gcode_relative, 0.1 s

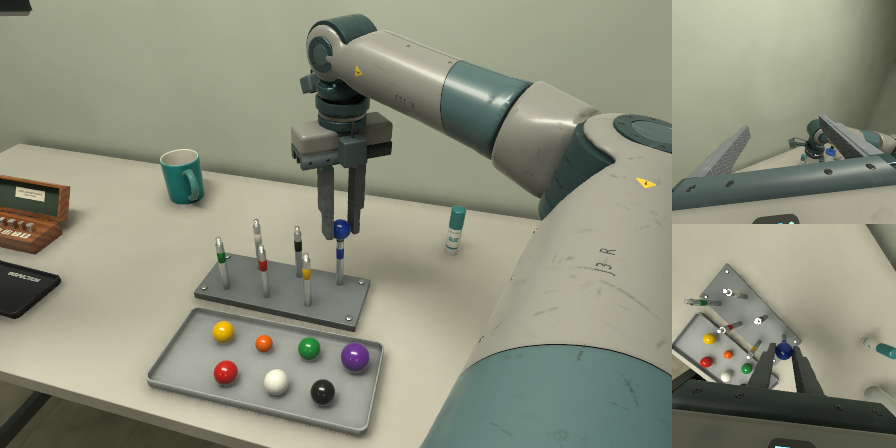R 670 -98 130, 0 0 -100, 61 -79 0, 31. L 617 111 471, 79 -61 -10, -56 -77 29, 128. Camera 120 -243 529, 79 22 -57, 27 -96 1

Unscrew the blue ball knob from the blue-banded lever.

T1 G91 G1 X-0.6 Y-0.4 Z-0.5 A0.0 B0.0 C-7.2 S45.5
T2 G91 G1 X-0.3 Y-0.3 Z0.2
